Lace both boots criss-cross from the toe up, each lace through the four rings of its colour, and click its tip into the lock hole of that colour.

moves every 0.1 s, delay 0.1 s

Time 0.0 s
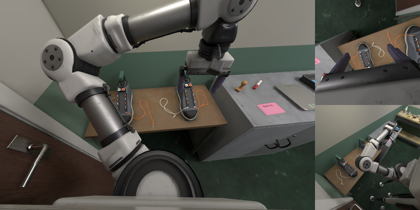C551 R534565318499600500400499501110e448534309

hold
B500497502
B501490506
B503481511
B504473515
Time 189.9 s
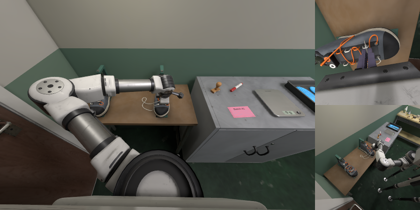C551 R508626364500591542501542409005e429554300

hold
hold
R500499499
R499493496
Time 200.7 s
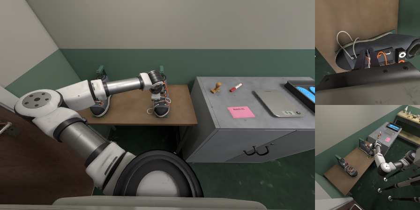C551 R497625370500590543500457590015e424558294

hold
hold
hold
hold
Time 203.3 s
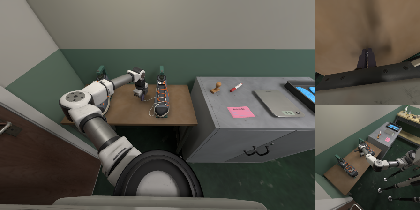C551 R471650386500600500547500588014e431571307

hold
R502500499
R510500495
R517500491
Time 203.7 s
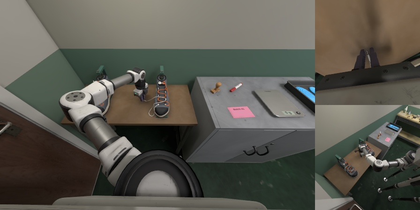C551 R473650385500600500547500588015e432571307

R516500492
R509501495
R504502498
hold
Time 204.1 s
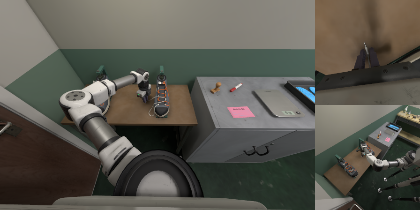C551 R477650383500600500547500588015e432571307

hold
R502501499
R504500498500500500485
hold
hold
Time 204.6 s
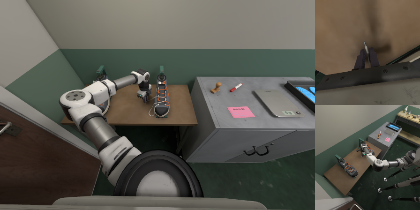C551 R478650382500600500547500588006e432571307

hold
R499498500500502500500
R500485500501512499500
R500470500503525498500
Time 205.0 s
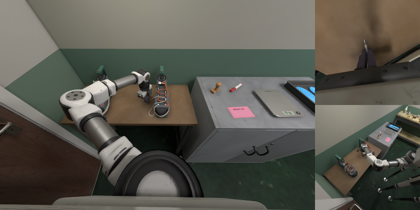C551 R478650382500600500549500587005e431570307

R501461499503536498500
R502460498503543499500
R504462494503547502500e496488492
R506465489503548504500
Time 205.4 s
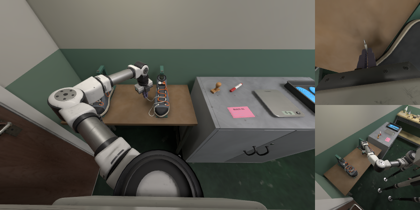C551 R479634381503600504587495550005e429563302

R509468483502547506500
R512471479501546508500
R515477479501545511500
R517482481502544513500
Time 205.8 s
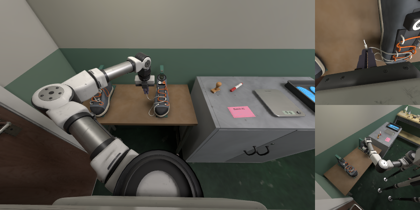C551 R483621374497600507599504485005e428556299

R519488487502543515500
R521493492503541517500
R523499499503539518500
R525503504504537518500
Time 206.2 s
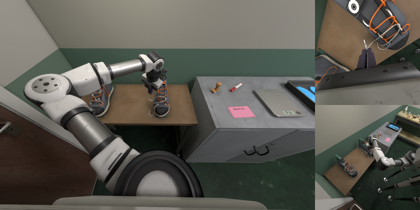C551 R491616369482597517569525433005e433549303

R525506507504533517500
R523506507504526515500e518503520
R515504505502516509500e510512515
R507502502501506504500e502514508
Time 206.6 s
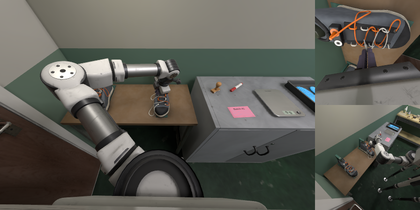C551 R501618372470590533526541412005e440549310

hold
R500500499500500500500
R500500500
hold
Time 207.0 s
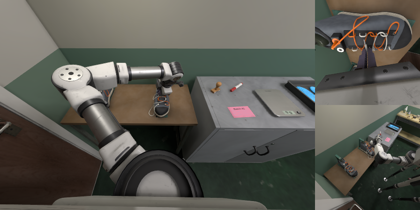C551 R501618372470589533524541412005e440550311

hold
R503501501
R506501502
R510502504500503500500
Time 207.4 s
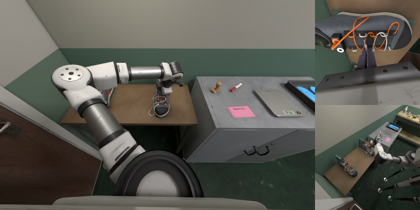C551 R502619372470589533525541412005e441551312

R512502506501507500500
R512503507502513496500
R511504507503518491500
R507504505502521487500
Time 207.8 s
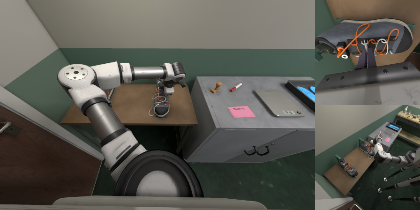C551 R507620375481590539512542410005e439553311

R504503503502519487510
R502501501501512491500
hold
R501501501
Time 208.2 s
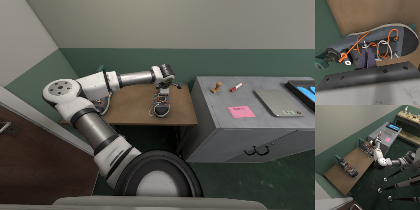C551 R508620376500590543501543410005e431559304

R500501501
hold
R500499500
R499494497
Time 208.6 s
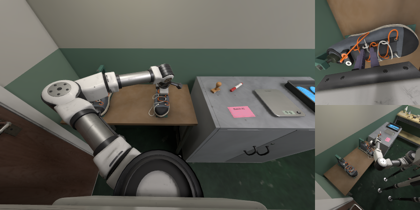C551 R508620376500590543501543410015e431559304

R499488494
R502488494
R506493496
R506497498
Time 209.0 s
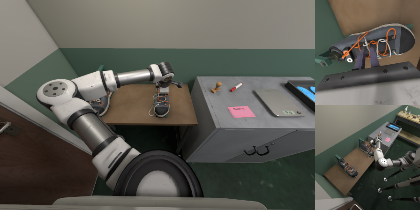C551 R509616374500590543501543410015e431556303

hold
hold
hold
R513502500
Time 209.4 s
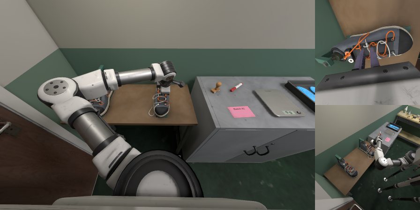C551 R510616374500590543501543410015e432556304

R523503501
R519508504
R506512506
R499512506
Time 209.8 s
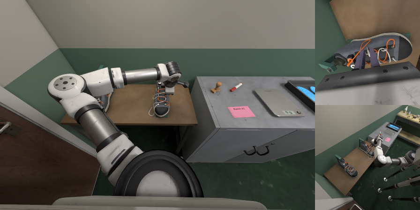C551 R516619375500590543501543410015e436557309

R499509504500501500485
R500505502
R500502501500500500500
hold
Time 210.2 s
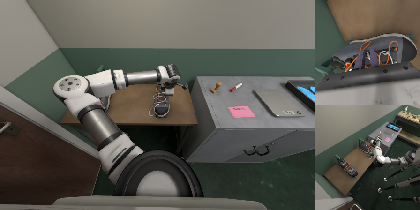C551 R516621376500591543500543409008e436558310

hold
hold
R501501501
R507501500
R515500500
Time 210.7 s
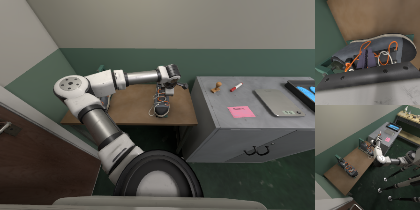C551 R517621376500591542500542409005e437558310

R526499500497496498500
R534500502492492496500
R536511512487485495500
R533524524483480494500
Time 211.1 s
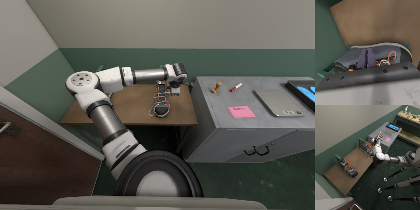C551 R527621377500593536509536407005e448560320

R526537532482478494500
R519542534483480496500
R514542528485481497500
R512540519486482499500
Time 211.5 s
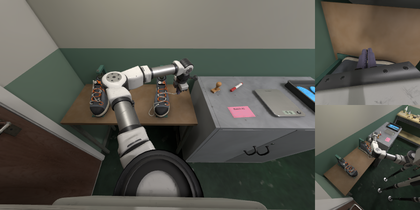C551 R538636389500599511539510408005e466572332

R510533511491488499500
R507524506497495500500
R503513503
R501506501501500500510
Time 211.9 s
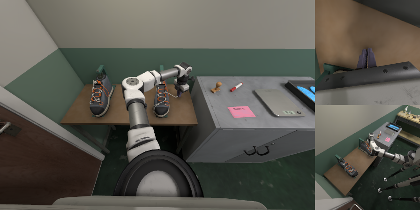C551 R542649394500600500551500414005e474578335

hold
hold
hold
hold
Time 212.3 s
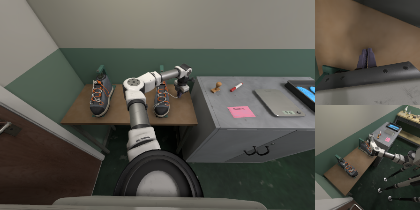C551 R542649394500600500552500414014e474579335

hold
R498499499
R490499494
R483499490
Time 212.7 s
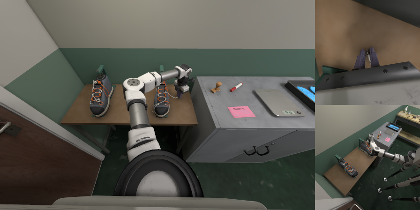C551 R540649393500600500551500414015e472578334

R484501491
R491502495
R497502498
hold
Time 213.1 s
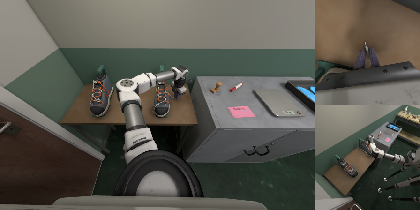C551 R536649390500600501552500414015e467578332

R499501499
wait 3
R499501499499500500485
hold
R500501500
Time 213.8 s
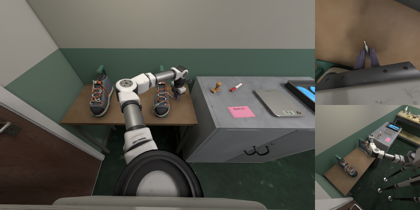C551 R536649390500600500552499414012e467578332

hold
hold
hold
R500493501501494501500
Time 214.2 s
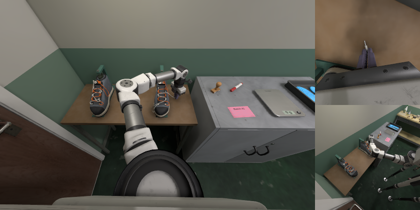C551 R536649390500600500552500415005e467578333

R500477501502483501500
R500462500503471501500e496482498
R499456499504461501500
R497457496503455500500
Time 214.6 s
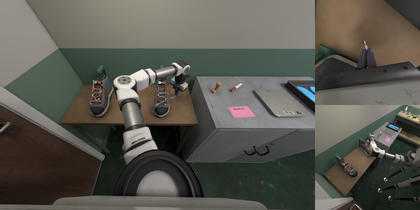C551 R535637390498600503579504439005e466572332

R495459491503453497500
R491462485502453495500
R489466478502453492500
R486472475502454489500
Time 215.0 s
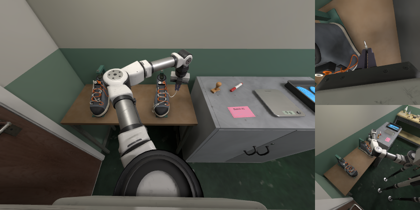C551 R531620383502600507599497510005e458563327

R484477475502456487500
R481484480501457485500
R479490487502458484500
R478496495502460482500
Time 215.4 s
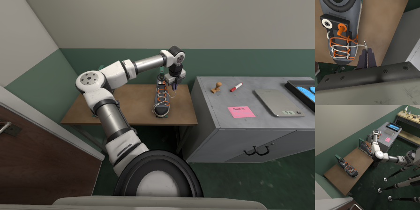C551 R523613376516597516573477564005e442561316

R477501501503462481500
R476505505504466481500
R475506507504471483500
R480505506503479488500
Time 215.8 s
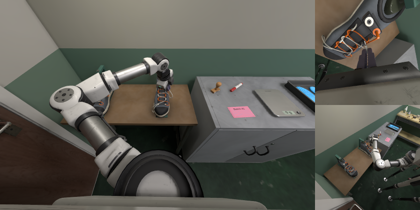C551 R515615377528591530534461585005e428567302

R490503503501489494500
R497502501
R500501500500500500500
hold
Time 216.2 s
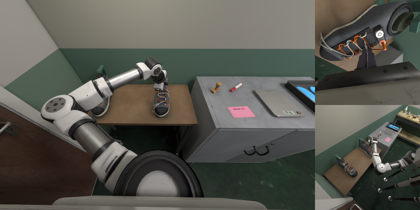C551 R512616378530589534523458588005e426569299

hold
hold
hold
hold
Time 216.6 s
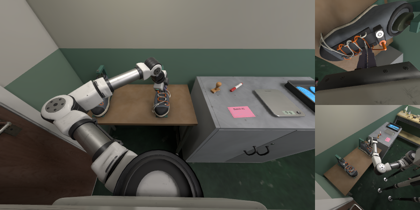C551 R512616378530589534524458588005e426569299

R497501501
R494501503500499499500
R490502504500497499500
R488502506501493500500e497504496
